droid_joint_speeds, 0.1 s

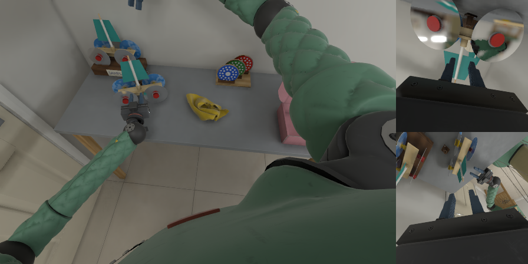R joints 76 33 -58 76 96 -103 -69, 913 -182 426, -16 39 -91, -92 -39 0, 32. L joints 30 25 -64 105 -44 -46 80, 781 -60 124, 95 -32 -5, 32 95 1, 32. Torso joints 804. Base. Camera 128 -34 750, 48 -25 -84, -46 -89 0

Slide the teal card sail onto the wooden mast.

done
